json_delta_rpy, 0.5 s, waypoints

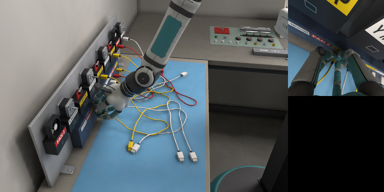R 789 -87 56, 70 -22 -69, -53 -80 -28, 9, tips 0 -10 142, 3 0 139, 6 10 141, -4 15 144, -12 -9 143. Camera 723 708 688, -10 -80 -59, -99 14 -1

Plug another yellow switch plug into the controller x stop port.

{"arm": {"position": {"x": -2.0, "y": 0.8, "z": 0.9}, "rotation": {"roll": -4.8, "pitch": -14.4, "yaw": 0.6}, "grip": 0.00, "thumb": {"thumb_x": 0.0, "thumb_y": 0.1, "thumb_z": -0.1}, "index": {"index_x": 2.0, "index_y": -1.5, "index_z": 1.8}, "middle": {"middle_x": 1.0, "middle_y": 0.2, "middle_z": -0.2}, "ring": {"ring_x": -0.3, "ring_y": -3.5, "ring_z": -1.4}, "little": {"little_x": 0.8, "little_y": 2.6, "little_z": -1.0}}}
